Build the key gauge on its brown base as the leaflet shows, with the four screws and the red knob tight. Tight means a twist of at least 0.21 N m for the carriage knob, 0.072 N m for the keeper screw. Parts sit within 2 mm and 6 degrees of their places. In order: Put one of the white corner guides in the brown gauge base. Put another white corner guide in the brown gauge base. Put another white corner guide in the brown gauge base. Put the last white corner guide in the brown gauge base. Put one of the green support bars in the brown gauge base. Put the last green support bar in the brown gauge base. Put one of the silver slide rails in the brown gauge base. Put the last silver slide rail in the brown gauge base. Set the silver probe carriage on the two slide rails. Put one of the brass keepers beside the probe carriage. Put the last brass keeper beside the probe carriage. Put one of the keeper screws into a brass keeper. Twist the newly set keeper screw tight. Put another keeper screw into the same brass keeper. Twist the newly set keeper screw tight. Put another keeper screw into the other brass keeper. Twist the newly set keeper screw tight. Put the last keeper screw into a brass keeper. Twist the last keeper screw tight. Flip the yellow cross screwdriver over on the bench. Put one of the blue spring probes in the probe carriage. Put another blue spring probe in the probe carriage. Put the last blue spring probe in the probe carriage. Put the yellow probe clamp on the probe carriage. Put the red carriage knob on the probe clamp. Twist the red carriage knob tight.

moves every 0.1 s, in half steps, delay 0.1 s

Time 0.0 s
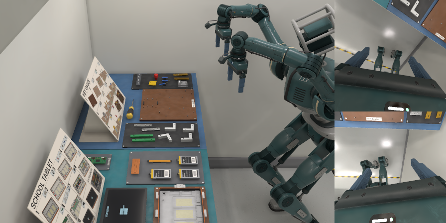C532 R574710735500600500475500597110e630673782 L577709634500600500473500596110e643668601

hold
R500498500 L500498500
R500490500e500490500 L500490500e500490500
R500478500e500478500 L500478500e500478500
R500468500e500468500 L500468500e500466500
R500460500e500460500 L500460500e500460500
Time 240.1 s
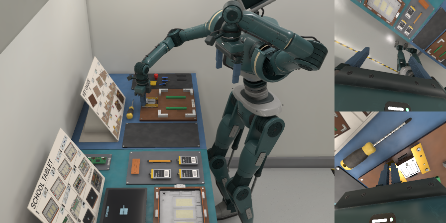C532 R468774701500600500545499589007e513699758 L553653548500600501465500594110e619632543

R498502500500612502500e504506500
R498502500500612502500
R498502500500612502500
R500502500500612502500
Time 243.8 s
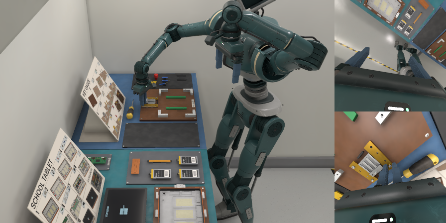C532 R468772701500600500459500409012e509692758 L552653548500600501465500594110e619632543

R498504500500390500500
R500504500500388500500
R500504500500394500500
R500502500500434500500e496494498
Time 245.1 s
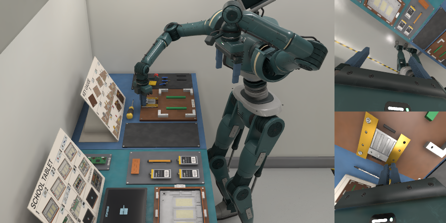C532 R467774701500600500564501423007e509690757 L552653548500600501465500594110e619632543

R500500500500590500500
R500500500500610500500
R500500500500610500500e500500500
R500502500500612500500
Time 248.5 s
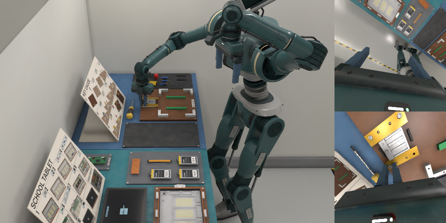C532 R467774701500600500595500468012e515704757 L552653548500600501465500594110e619632543

R500498500500454500500
R500498500500408500500
R500496500500390500500e492482503
R500496500500388500500
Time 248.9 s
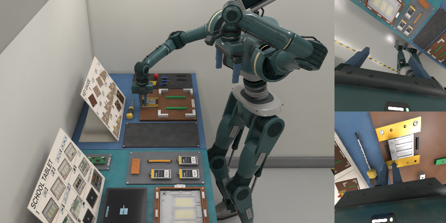C532 R467774701500600500599500510012e515703757 L552653548500600501465500594110e619632543

R500494500500388500500
R500496500500390500500
R500496500500388500500
R500498500500388498500
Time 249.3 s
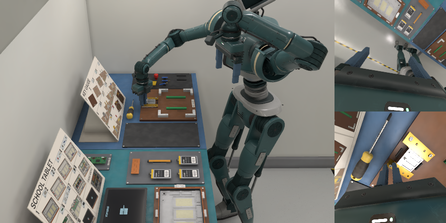C532 R467772701499600500561500579012e513700758 L552653548500600501465500594110e619632543

R500500500500388498500e492486499
R500500500500388500500
R500500500500388500500
R500500500500388500500
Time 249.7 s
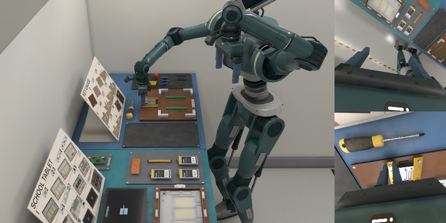C532 R467772701500600500484500599012e512698758 L552653548500600501465500594110e619632543

R500500500500388500500
R500500500500388500500
R500500500500388500500e492488497
R500500500500388498500
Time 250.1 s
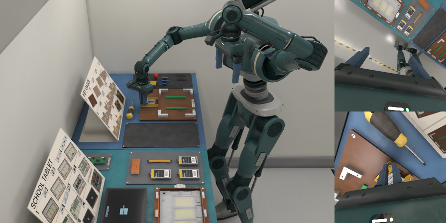C532 R467772701500600500417500556012e512696758 L552653548500600501465500594110e619632543

R500498500500388500500
R500500500500388500500
R500500502500388500500
R500500500500390500500e494490497
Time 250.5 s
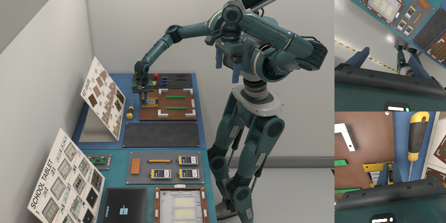C532 R467772701500600500403500478012e511694758 L552653548500600501465500594110e619632543

R500500500500388500500
R500502500500388500500
R500504500500388500500
R500504500500388500500
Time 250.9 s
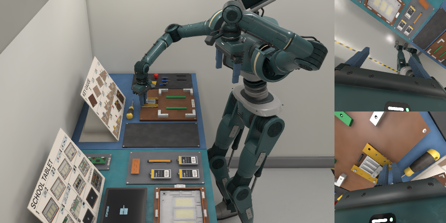C532 R467773701500600500450500413012e510693758 L552653548500600501465500594110e619632543

R500504500500390500500e494490497
R500504500500390500500
R498504500500388500500
R500504500500396500500
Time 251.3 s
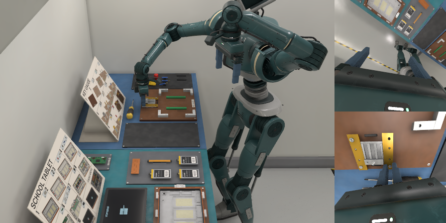C532 R468774701500600500529500404012e509691757 L552653548500600501465500594110e619632543

R500502500500434500500
hold
R500500500500496500500
R500500500500500500488
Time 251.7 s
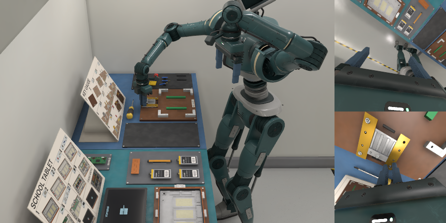C532 R467774701500600500563500423012e509691757 L552653548500600501465500594110e619632543

hold
hold
hold
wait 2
R500500500500546500500
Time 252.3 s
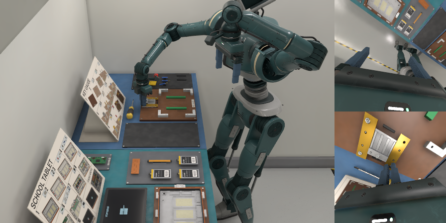C532 R467774701500600500563500423007e509691757 L552653548500600501465500594110e619632543

R500500500500590500500e500504498
R500500500500610500500
R500500500500612500500
R500500500500612500500
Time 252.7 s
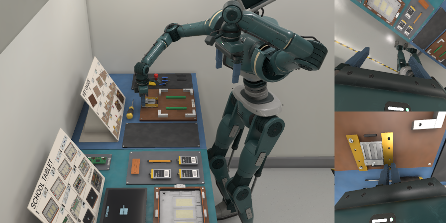C532 R467774701500600500506500400007e509692757 L552653548500600501465500594110e619632543

R500500500500610500500e502504500
R500500498500612500500
R500500498500612500500
R500500498500612500500
